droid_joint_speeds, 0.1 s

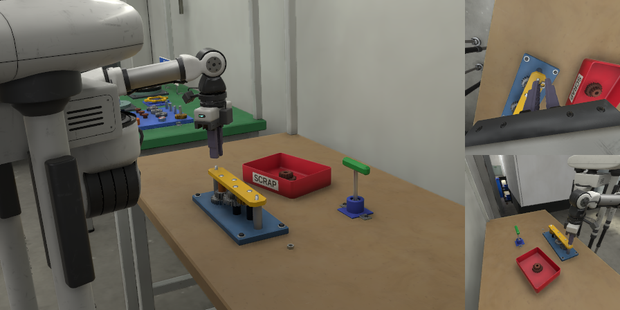R joints -85 102 80 106 76 96 43, 648 243 944, 1 0 -100, 91 41 1, 12. Torso joints 558. Base. Camera -105 -815 1340, 58 76 -30, 79 -62 -5

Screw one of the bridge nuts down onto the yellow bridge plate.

[-0.07, -0.02, 0.02, 0.17, 0.05, -0.08, -0.19, 1.00, 0.001, 0.000, 0.000, 0.00]
